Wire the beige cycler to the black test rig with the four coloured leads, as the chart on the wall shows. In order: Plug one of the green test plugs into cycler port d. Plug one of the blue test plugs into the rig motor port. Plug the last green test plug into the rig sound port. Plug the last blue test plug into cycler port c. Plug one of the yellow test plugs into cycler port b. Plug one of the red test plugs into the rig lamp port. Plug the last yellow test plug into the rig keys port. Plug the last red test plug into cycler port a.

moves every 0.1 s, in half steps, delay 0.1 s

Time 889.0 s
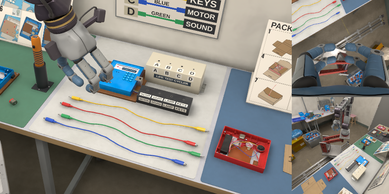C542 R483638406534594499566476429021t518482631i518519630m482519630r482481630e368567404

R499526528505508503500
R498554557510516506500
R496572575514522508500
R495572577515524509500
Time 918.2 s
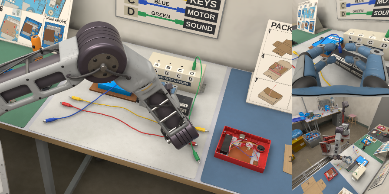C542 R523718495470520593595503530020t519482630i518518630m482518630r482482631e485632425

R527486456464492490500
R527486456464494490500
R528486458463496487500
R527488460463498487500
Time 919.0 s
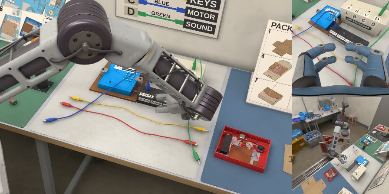C542 R535714476474567569595503532020t519482630i518518630m482518630r482482631e477615420

R528498458464502485500
R528500458465502484500
R529506457465504484500
R529512457465504484500
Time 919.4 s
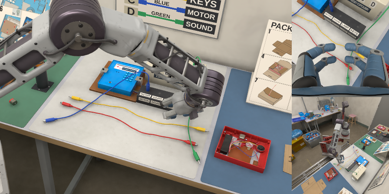C542 R541714466484585551595500530020t519482630i518518630m482518630r482482631e474610420

R529518457465504484500
R529524459465504484500
R528532458465502484500
R528538458467502482500
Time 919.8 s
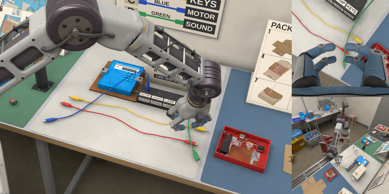C542 R548719457495596529596497528020t519482630i518518630m482518630r482482631e472608421

R527542460469500481500
R525544464471500482500
R519538469478500486500
R515526476486500492500
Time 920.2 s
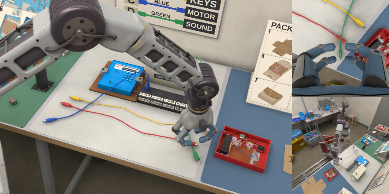C542 R554727448507599508595491529020t519482630i518518630m482518630r482482631e473610424

R509516485493502496500
R504508493
R499504497498500499500
hold
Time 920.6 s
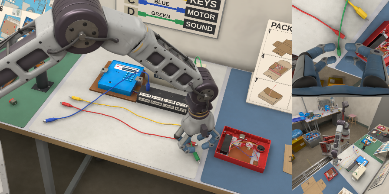C542 R556730445510599504595489529020t519482630i518518630m482518630r482482631e475612425

hold
hold
R497518501507496507500
R496538500513492513500
R497544498511492509500
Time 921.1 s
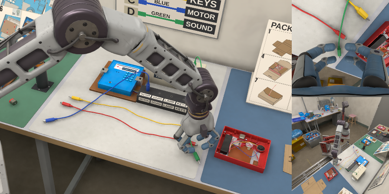C542 R555733445507600507595491530020t519482630i518518630m482518630r482482631e477615423

R498532499505496503500
R500522500
R500512500
R500506500
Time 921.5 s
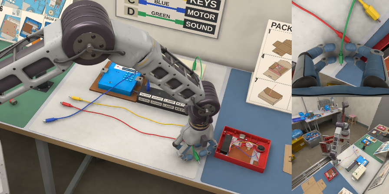C542 R555739445504599510594493533020t519482630i518518630m482518630r482482631e479618423

hold
Rt500503500i500499500m500499500r500502500
Rt500506500i500495500m500495500r500504500
hold
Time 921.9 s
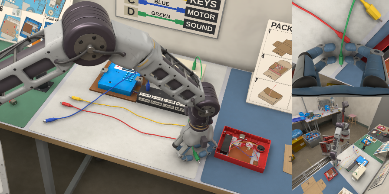C542 R555739445504599510594493533018t519483630i518518630m482518630r482482630e479619423

Ri500495500m500495500r500504500
Rt500502500i500495500m500495500r500504500
Rt500502500i500495500m500495500r500504500
Rt500503500i500495500m500500501r500499500
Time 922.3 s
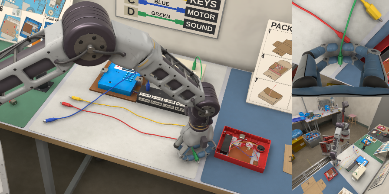C542 R555740445504599510594493533008t519488630i518512630m482513630r482486630e479619423

Rt500503500i500495500m500501499r500499500
Rt500503500i500495500m500501499
Rt500504501i500495500
Rt500504500i500494500
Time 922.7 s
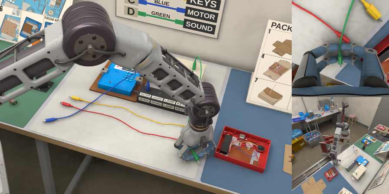C542 R555740445504599510594493533001t519491631i518507631m482513631r482486630e479619423

Rt500505499i500494499
Rt500501498i500497497m500498499r500501500
Rt500504497i500494496m500495498r500505499
Rt500506496i500491494m500492497r500508497
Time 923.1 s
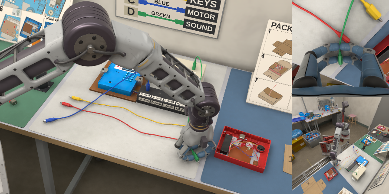C542 R555740445504599510594493533000t519492632i518506632m482513630r482486630e479619423

Rt500506496i500489493m500492496r500508496
Ri500490494
hold
hold
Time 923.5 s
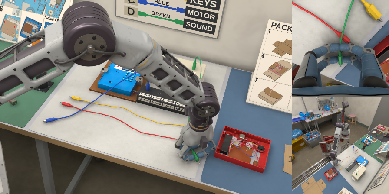C542 R555740445504599510594493533000t519493630i518504631m482511630r482488630e479619423

hold
hold
hold
hold
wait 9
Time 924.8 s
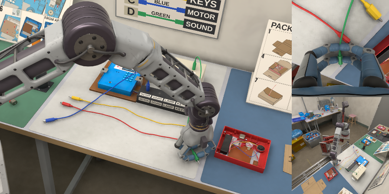C542 R555740445504599510594493533000t519493630i518504631m482511630r482488629e479619423

hold
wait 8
R497492505502500501500
R494482513503500502500
R493470519511502505500
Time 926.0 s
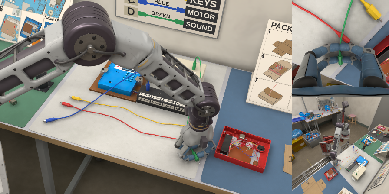C542 R554739445504599511594493533000t519493630i518504631m482511630r482488629e479618423

R490462524518504509500
R488452528525504513500
R485448536529504513500
R485450540533504515500
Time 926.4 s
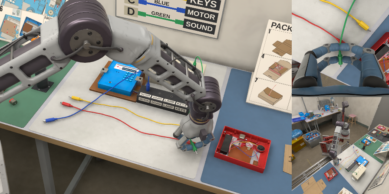C542 R552731451499598522595495530000t519493630i518504631m482511630r482488629e477615422

R482456545535502516500
R479464546536500515500
R478470547536500515500
R478476547536498515500
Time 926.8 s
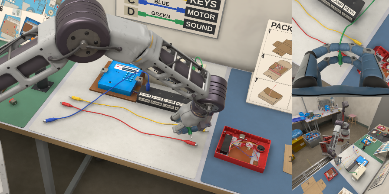C542 R548722460489589544596498527000t519493630i518504631m482511630r482488629e477614419

R480480549536498515500
R478482547537498513500
R478484547537500513500
R478486547537500513500
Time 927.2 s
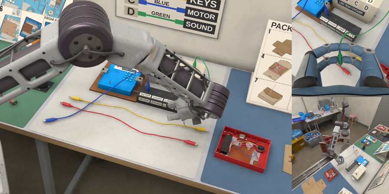C542 R543717471481574565596500528000t519493630i518504631m482511630r482488629e478616418

R477488549537498513500
R477492549537498513500
R478492547538500511500
R478492547538502511500
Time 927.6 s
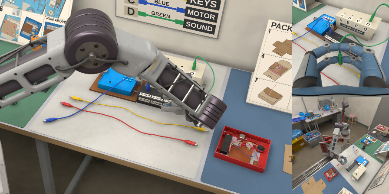C542 R538714482474553581596502529000t519493630i518504631m482511630r482488629e481621419

R477494549536502510500
R478498552536502510500
R478500552537504509500
R478508552537504509500
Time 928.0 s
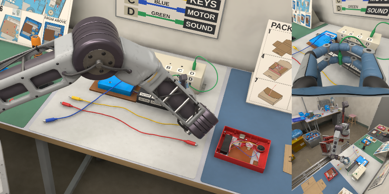C542 R533711493472528592596501529000t519493630i518504631m482511630r482488629e484628422

R480514549534506509500
R486522543528504508500
R490522531518502504500
R494520522
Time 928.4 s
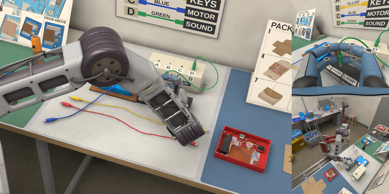C542 R529713503474504596597501526000t519493630i518504631m482511630r482488629e487638428

R495514516504500500500
hold
R499502502
R500500500
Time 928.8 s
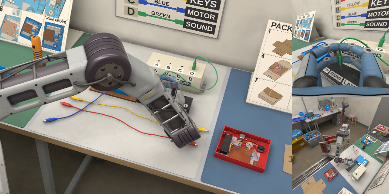C542 R528716507474499597597500526000t519493630i518504631m482511630r482488629e487642430

hold
hold
hold
hold
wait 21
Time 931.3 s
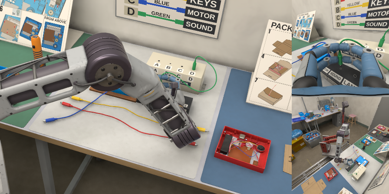C542 R528716507474500597597500526000t519493630i518504631m482511630r482488629e487643431

hold
hold
hold
hold
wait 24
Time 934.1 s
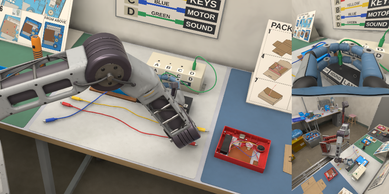C542 R528716507474500597597500526000t519493630i518504631m482511630r482488629e487643431

hold
hold
hold
R501504498502500504500
R504510498506500509500
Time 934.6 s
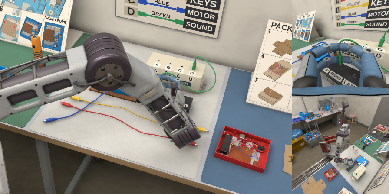C542 R528716507474499597597500526000t519493631i518504630m482511630r482488629e487643431

R503512499505500508500
R502508501
R499506502
R498508503
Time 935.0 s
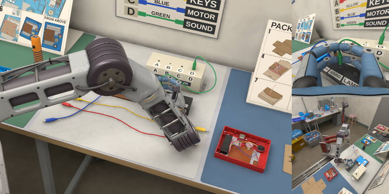C542 R529718506474496597597503526000t519493631i518504630m482511630r482488629e488646431

R499510502
R501510498
R501508498
hold
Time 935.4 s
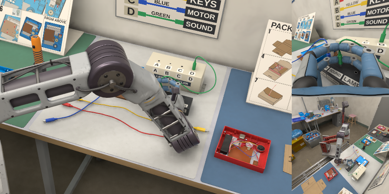C542 R529720507474496597597503526000t519493631i518504630m482511630r482488630e489648431

hold
hold
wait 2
R500510500498500499500
R500518500498500496500
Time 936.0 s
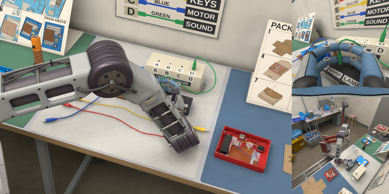C542 R529720507474496597597503526000t519493631i518504630m482511630r482487630e489648431

R500522500496500495500
R498520499496500495500
R498516499496500495500
hold
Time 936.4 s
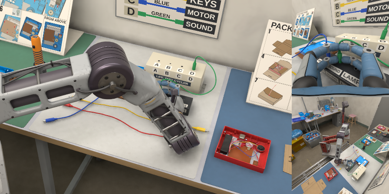C542 R529723507474499597597501526000t519493631i518504630m482510629r482487629e489649431

hold
hold
Rm500494497
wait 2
R500506500
R500504500i500492495
R500502500t499503497i500496497m500497498r500505498
Rt499497499i500505499m500501500r500501500
Rt500493500i500510500m500505501r500498501
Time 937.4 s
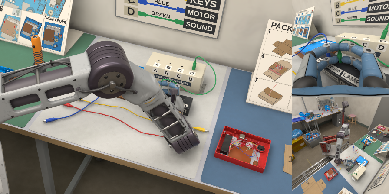C542 R529723507474500597597500526000t519493631i518504630m482510629r482487629e489648431

Rt500493500i500510500r500498501
Rm500504502r500498501
Rm500503501
Ri500501500
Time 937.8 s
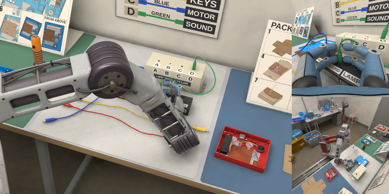C542 R529724507474500597597500526013t518485630i518514630m482514630r482485631e489649431

R499500497
R503498488
R506494475499500502500t500499500i500501500m500502500r500498500
R511482460490504508500t500497500i500503500m500503500r500497500
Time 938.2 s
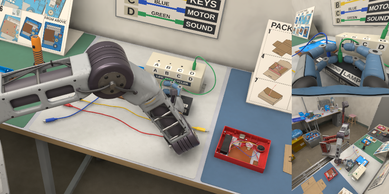C542 R529724506474500597597500526015t518485630i518515631m482516631r482485631e489648430

R512470449482506515500
R514460450476504520500m500501500
R511458462470502522500
R507448474467502520500
